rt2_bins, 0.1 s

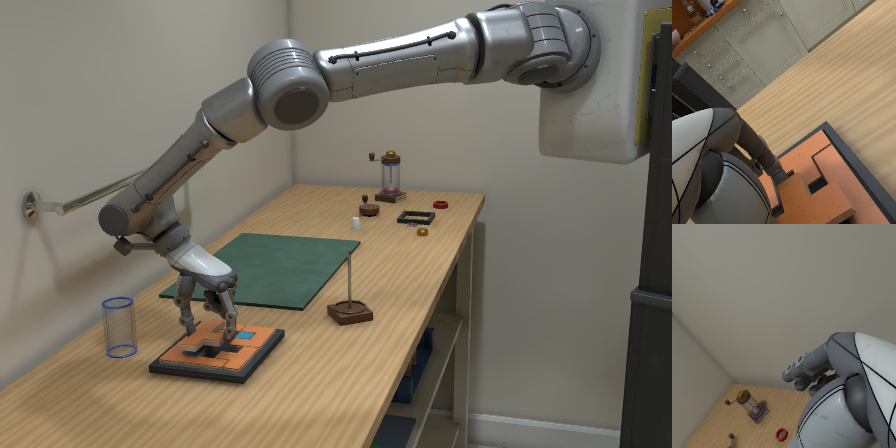R 293 -483 403, 70 54 -47, 57 -82 -10, 104, tips 9 -10 133, 25 112 135, 7 113 135, -11 113 131. L 470 579 50, -1 -1 -100, 94 33 -1, 33, tips 13 -15 134, 16 -80 135, 7 -49 68, -11 -47 60. Base. Camera -468 1495 600, 57 -77 -27, -81 -59 -1

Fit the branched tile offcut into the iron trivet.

0 128 128 128 128 128 128 0 128 128 128 128 128 128 128 128 128 128 128 128 127 128 128 128 128 128 211 128 128 128 128 128 128 128 128 128 128 128 128 128 128 128
